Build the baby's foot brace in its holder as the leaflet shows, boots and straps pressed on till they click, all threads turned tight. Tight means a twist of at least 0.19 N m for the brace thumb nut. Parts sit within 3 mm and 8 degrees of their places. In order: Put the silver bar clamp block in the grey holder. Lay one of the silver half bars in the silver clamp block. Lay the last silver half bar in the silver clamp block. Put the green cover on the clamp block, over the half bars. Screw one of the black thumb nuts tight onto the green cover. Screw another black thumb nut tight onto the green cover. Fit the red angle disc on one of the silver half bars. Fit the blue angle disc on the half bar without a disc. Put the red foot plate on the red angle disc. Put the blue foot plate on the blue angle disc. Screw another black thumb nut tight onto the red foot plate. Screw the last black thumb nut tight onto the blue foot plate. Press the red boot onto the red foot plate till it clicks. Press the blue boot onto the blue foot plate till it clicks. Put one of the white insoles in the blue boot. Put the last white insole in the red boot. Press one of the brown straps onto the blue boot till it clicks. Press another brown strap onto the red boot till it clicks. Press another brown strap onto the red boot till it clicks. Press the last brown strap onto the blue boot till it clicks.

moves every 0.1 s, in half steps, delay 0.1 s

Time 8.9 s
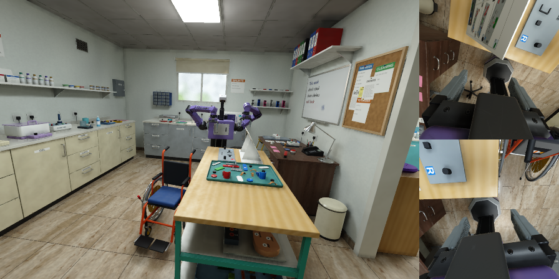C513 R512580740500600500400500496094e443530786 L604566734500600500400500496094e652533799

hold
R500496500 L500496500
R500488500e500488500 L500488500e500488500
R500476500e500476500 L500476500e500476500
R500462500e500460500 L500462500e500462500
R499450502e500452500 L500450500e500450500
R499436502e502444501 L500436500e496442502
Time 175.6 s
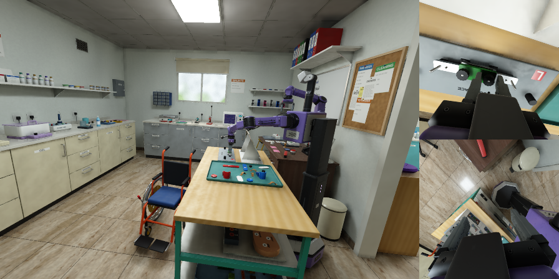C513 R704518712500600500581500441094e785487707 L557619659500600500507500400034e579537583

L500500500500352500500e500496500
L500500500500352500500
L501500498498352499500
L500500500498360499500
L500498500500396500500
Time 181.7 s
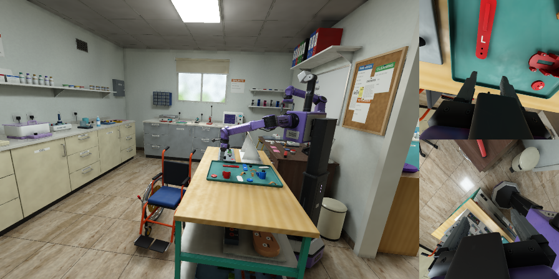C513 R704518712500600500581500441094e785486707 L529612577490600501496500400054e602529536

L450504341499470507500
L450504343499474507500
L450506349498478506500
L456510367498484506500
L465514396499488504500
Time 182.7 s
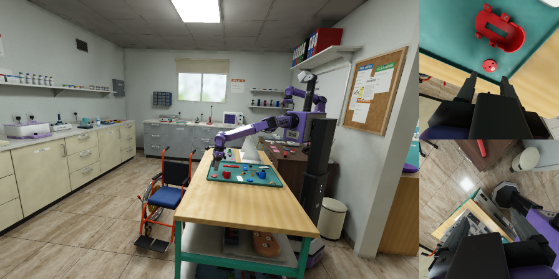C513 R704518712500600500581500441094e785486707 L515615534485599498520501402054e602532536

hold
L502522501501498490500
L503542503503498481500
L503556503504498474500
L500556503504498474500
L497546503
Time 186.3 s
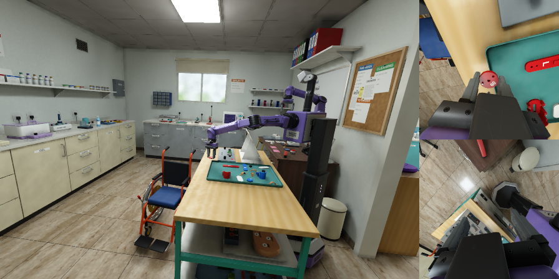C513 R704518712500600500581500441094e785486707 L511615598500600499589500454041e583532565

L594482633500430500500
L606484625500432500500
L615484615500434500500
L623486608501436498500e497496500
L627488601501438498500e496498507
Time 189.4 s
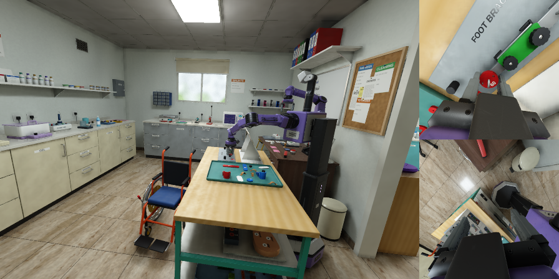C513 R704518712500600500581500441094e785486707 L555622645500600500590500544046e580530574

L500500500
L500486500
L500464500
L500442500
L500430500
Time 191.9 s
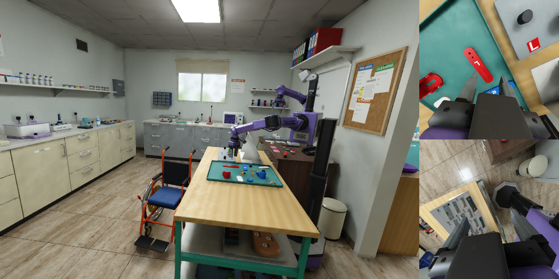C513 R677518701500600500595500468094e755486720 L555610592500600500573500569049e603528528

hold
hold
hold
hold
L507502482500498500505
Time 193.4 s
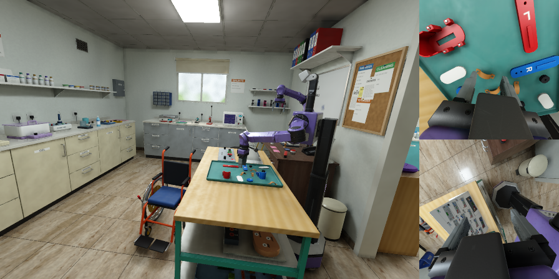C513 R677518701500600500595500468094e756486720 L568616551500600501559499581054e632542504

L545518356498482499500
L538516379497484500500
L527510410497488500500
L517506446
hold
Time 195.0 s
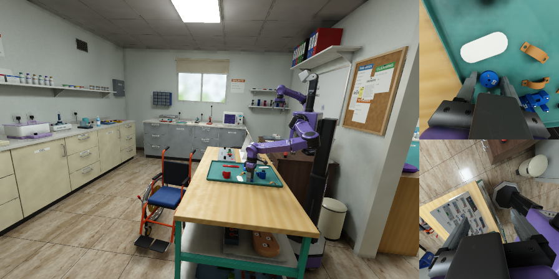C513 R677518701500600500595500468094e756486720 L576629524500600500549500587054e652549499

hold
hold
L500500500500500500460
L502500501500500500460
L502498501500500500460
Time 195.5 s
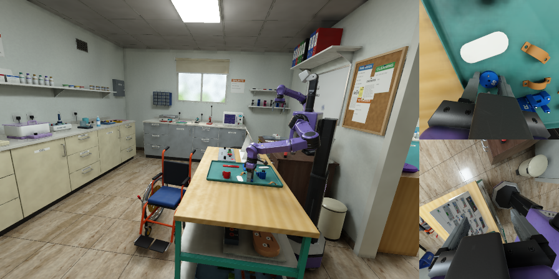C513 R677518701500600500595500468094e756486720 L576629524500600500549500587041e652549499

L502498501500500500490
L500488500500500500490
L500472500500500500490
L500454500
L500446500
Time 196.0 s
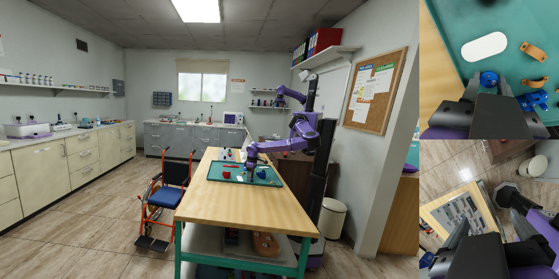C513 R677518701500600500595500468094e756486720 L576626524500600500549500587041e653548499

L500452500
L500468500
hold
hold
hold
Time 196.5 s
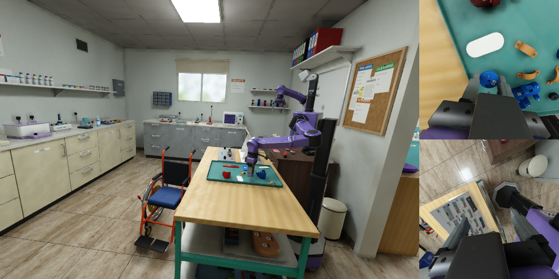C513 R677518701500600500595500468094e756486720 L576620524500600500549500587041e654546498

L500500500
B500500499
B500500490
B500500474
R502500501 L500500503 B500500455
L499498504500502500500e497510503 B500500442
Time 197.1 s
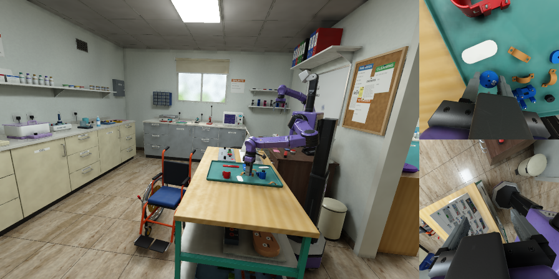C513 R681518703500600500593500463094e759486719 L572620531500600500553500585041e650546500

R505500504 Le502508501 B500500434
L500498503 B500500433
B500500439
B500500452
B500500469
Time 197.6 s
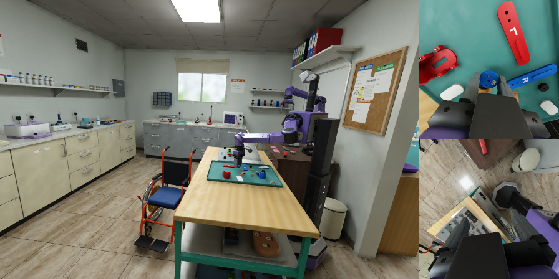C513 R704518708500600500583500444094e783487707 L559620565500600500571500570041e629547517

B500500486
R496500499 L500500494
hold
L500500497
hold
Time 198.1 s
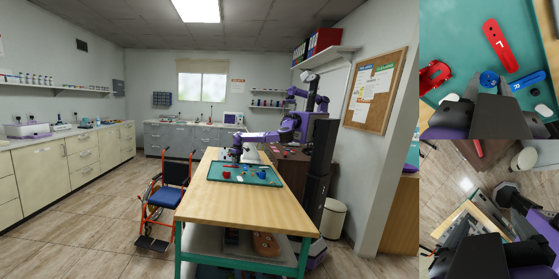C513 R708518708500600500580500440094e789486702 L558620571500600500574500567041e624547522

hold
L502496523500504500500
L501492548500506500500
L501486591500512500500
L501480625500516500500
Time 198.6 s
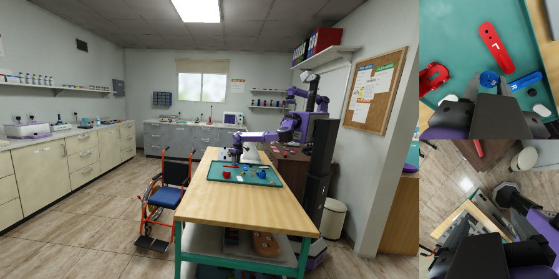C513 R708518708500600500580500440094e788486703 L558619576500600500576500566041e621546524

L501474652500520500500e405476558
L502472663500522500500e399474571
L503470669500524500500
L503470669503524500500
L503470669503524500500
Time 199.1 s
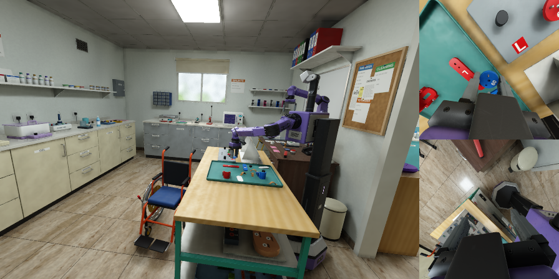C513 R708518708500600500580500440094e788486703 L558614604500600499583500555041e605542534

L501472670503522500500
L503478671502524501500
L503484671502524501500
L504490673502524501500
L503494674502524501500e462458670
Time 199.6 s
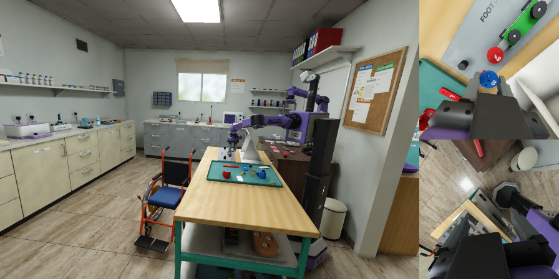C513 R708518708500600500580500440094e788486703 L558610637500600500591500541041e587530559

L503496674503522500500e477476670
L503498674503524500500e493492671
L503502671503524500500e508502668
L504504664503522500500e521516663
L505510636503518500500
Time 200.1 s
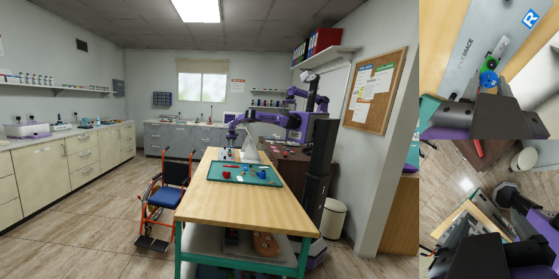C513 R708518708500600500580500440094e788486703 L559610671500600499597500526041e582524593

L503516600502512501500
L501514557502508501500
L498508527
hold
hold
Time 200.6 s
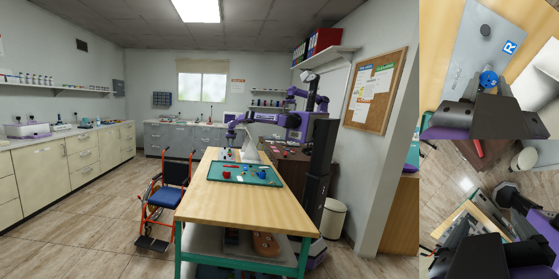C513 R708518709500600500580500440094e788486703 L559612687500600499598500519041e587528613

hold
L500500500
L500502500
L498506499
L497514497
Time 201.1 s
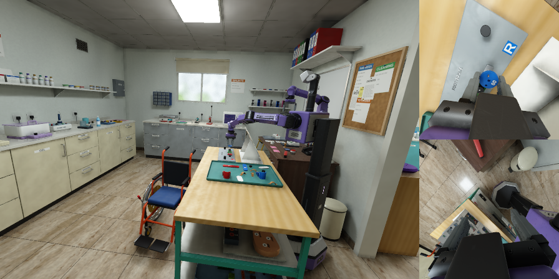C513 R708518709500600500580500440094e788486703 L559612687500600500598500519041e587528613

L497524497
L498532499
L500536500
L500540500
L500538500
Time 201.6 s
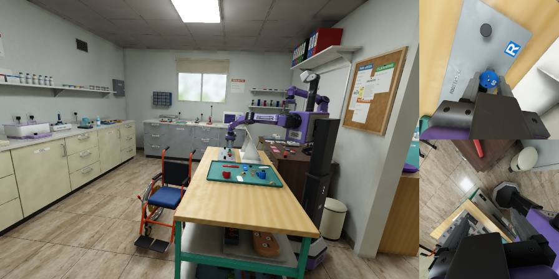C513 R708518709500600500580500440094e788486703 L559618687500600500598500519041e587531615

L500530500
hold
hold
L500502500502500501500
hold
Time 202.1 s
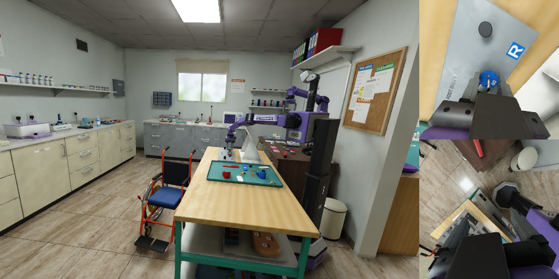C513 R708518709500600500580500440094e788486703 L559622687500600500598500519041e588533616

hold
hold
L498500499500500500511
hold
hold
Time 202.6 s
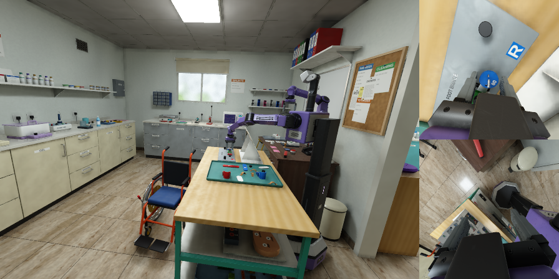C513 R708518709500600500580500440094e788486703 L559622687500600500598500519052e588533615

L500500500
L500496500
L502478501
L501458496e493482484
L498440477500496500500e484470460
L496434449500494500500
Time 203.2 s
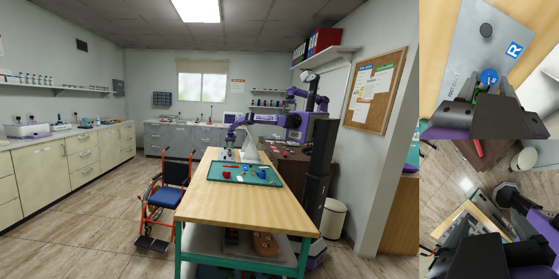C513 R708518709500600500580500440094e788486703 L559617686500600500598500519052e587530613

L490446407500488500500
L487466370498484499500
L486484345498478499500
L485496337500472497500e490498343
L486500332500466497500e503510337
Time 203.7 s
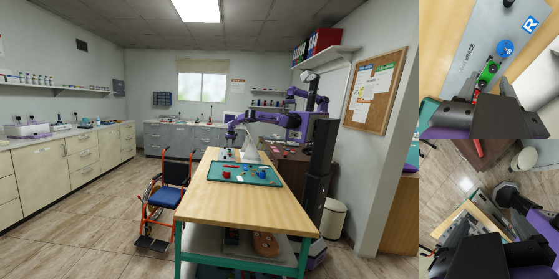C513 R708518708500600500580500440094e788486703 L556610666499600500596501528052e582524595

L484502331498458499500e516526337
L484502331498450499500
L484506331498442499500
L486516332498434499500
L486526332498428499500
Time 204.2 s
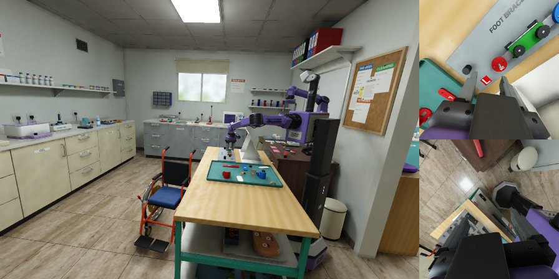C513 R708518708500600500580500440094e788486703 L553610630500600501580500560052e588531557

L486532332498420499500
L485536334498414499500
L485536337498408499500
L486536345498410499500
L489528369498422499500
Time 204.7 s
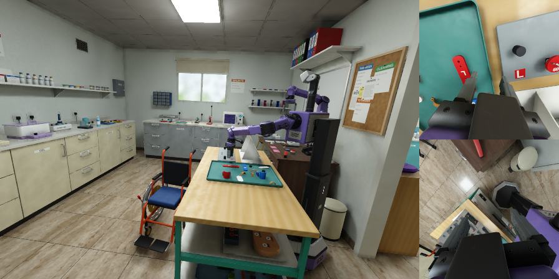C513 R708518708500600500580500440094e788486703 L550617599500600501534499594052e603541536

L493520401498440499500
L496512441498464499500
hold
hold
L500500497
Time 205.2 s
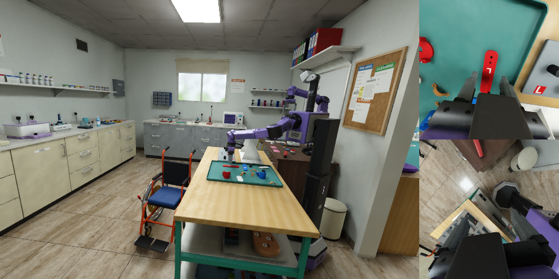C513 R708518708500600500580500440094e788486703 L548619586500600501509499600052e609543531

hold
hold
L501522498499500502492
L501544498
L501560498
L500556500
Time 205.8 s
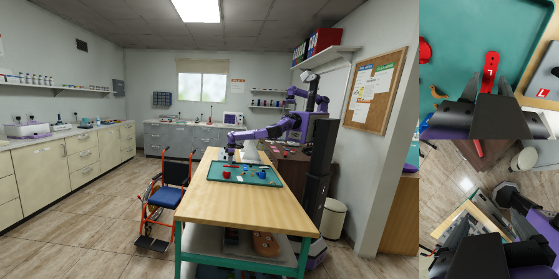C513 R708518708500600500580500440094e788486703 L549623585500600500508500600044e608543531

L500538500
L500520500
hold
hold
hold
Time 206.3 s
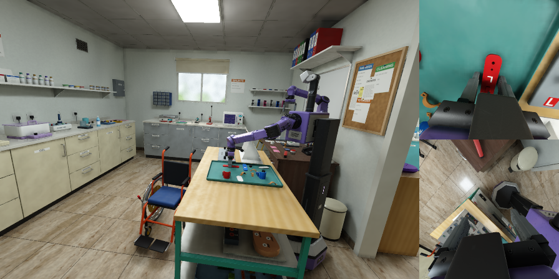C513 R708518708500600500580500440094e788486703 L549629585500600500508500600044e606543533

hold
L500500500500498500460
L500500500500498500460
L500500500500500500469
hold
L502488501
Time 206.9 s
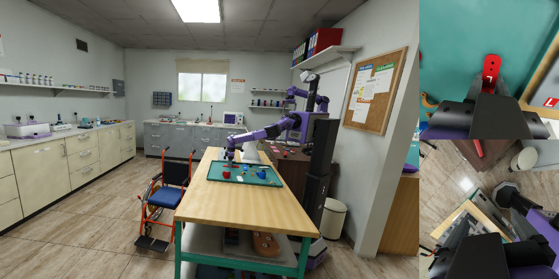C513 R708518708500600500580500440094e788486703 L549629585500600500508500600031e606543533

L502470501
L501450514500516500500
L502438541500548500500
L502438568500580500500
L502446589500606500500e463492534
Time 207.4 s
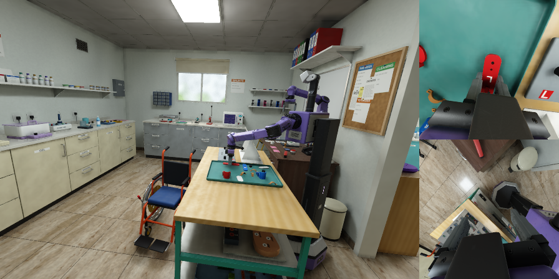C513 R708518708500600500580500440094e788486703 L549622589499600500521500598031e606542533

L502456599500618500500
L501462603500624500500
L502466605500624500500
L502468605500624500500
L502472605500624500500
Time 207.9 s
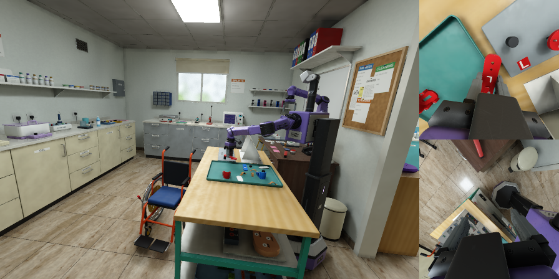C513 R708518708500600500580500440094e788486703 L549614606500600500580500560031e598539541

L502476605500624500500
L501482603502624501500
L502492602502620501500
L502502589502606501500
L502512571502584501500
